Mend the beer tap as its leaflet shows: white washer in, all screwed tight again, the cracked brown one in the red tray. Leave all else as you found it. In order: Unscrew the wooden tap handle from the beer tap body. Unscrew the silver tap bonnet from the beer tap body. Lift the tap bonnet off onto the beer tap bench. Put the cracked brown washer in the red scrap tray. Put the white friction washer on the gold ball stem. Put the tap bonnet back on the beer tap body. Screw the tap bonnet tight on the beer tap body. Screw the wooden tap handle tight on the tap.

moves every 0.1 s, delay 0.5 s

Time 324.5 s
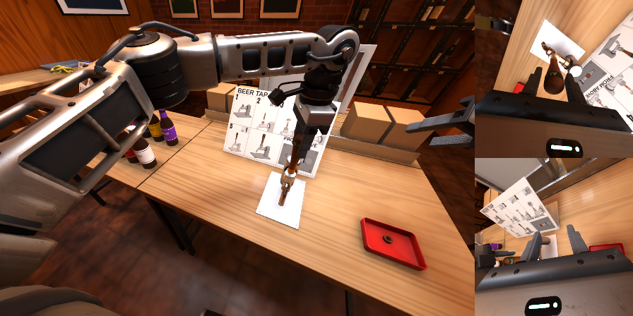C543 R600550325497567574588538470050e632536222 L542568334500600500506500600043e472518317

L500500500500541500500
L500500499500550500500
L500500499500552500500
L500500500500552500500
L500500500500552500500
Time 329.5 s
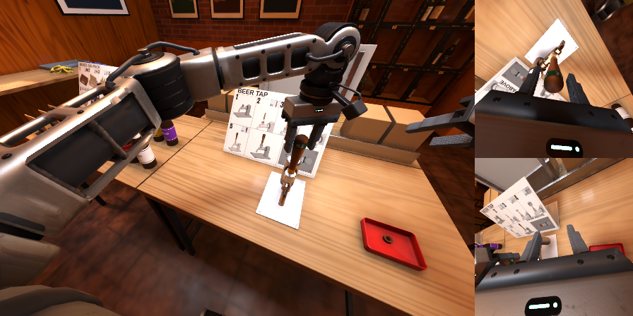C543 R600550325497567574588538470050e632536222 L542566334500600500402500482052e473523318

L470497512512500488500
L469501512513500488500
L468501511513500488500
L468500511513500488500
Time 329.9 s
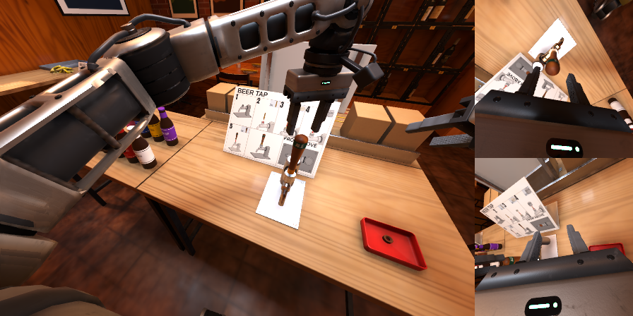C543 R600550325497567574588538470050e632536223 L540553335503600503402503482052e470516318

L469500511513500488500
L469500511512500488500
L469499511512500488500
L468499511513500488500
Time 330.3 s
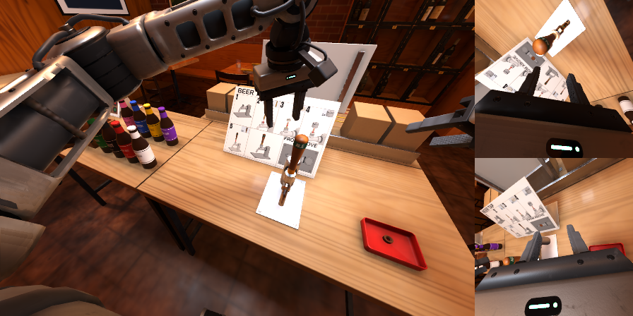C543 R600550325496567574588538470050e632536222 L528550339520596521404523485052e448518321

L470499510512500489500
L475499508510500491500
L483499506507500494500
L492500503
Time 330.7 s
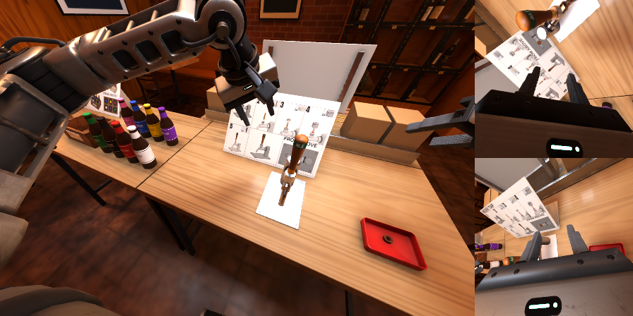C543 R600550325496567574588538470050e632536222 L514550344536585539410543491052e425524318

L498500501501500499500
hold
hold
hold
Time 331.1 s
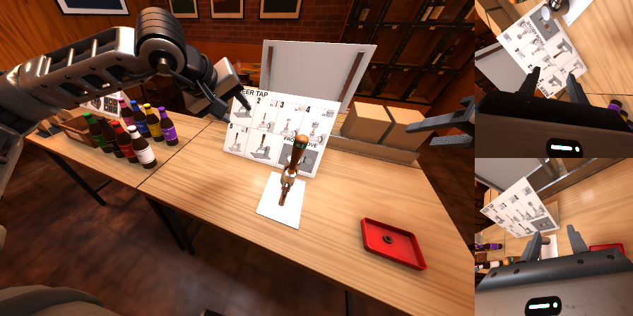C543 R600550325497567574588538470050e632536222 L502549348549570553418557500052e406530309

hold
hold
hold
hold
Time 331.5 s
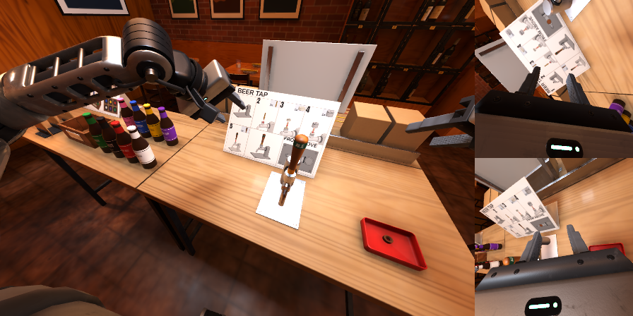C543 R600550325497567574588538470050e632536222 L500549349551567555420560502052e403532306

hold
hold
hold
hold
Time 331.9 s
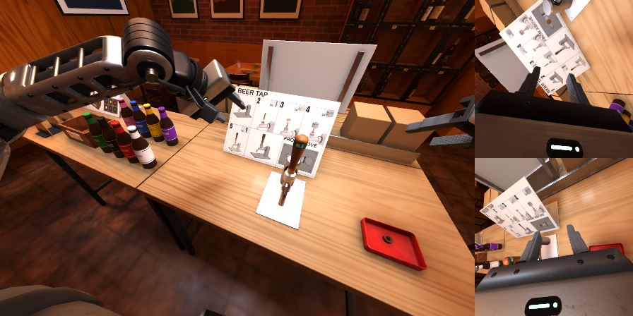C543 R600550325497567574588538470050e632536222 L500549349551567555420559502052e403532306

hold
hold
hold
hold
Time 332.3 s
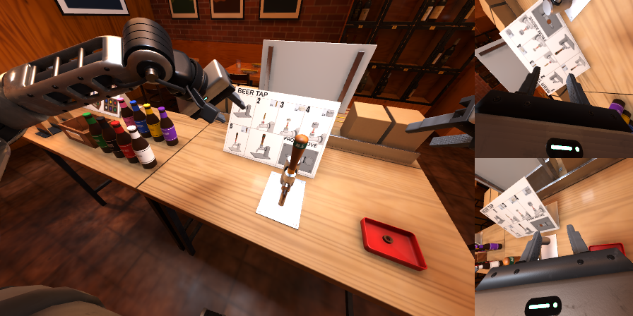C543 R600550325497567574588538470050e632536222 L500549349551567555420559502052e403532306

done
